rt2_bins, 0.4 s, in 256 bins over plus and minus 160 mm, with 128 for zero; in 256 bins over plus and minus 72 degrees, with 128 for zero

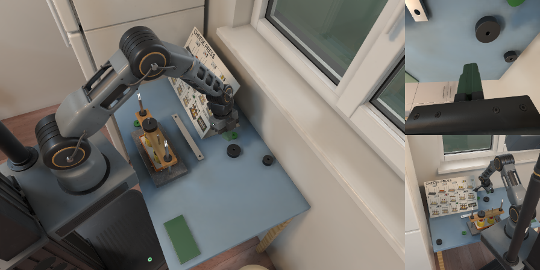R 535 -167 136, -2 -34 -94, 100 -6 0, 0. Base. Camera 44 -526 965, 42 41 -81, 74 -68 3

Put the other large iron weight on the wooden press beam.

0 140 121 107 128 128 131 149 128 128 128
